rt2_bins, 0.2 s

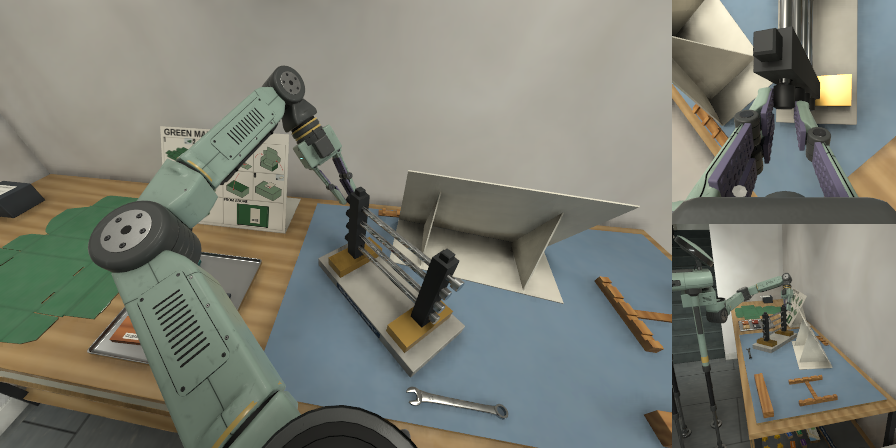R 732 -3 227, -23 -53 -82, -57 75 -33, 19. Base. Camera 240 3 562, 75 3 -66, 3 -100 0

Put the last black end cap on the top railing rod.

0 127 126 128 128 128 128 255 128 128 128
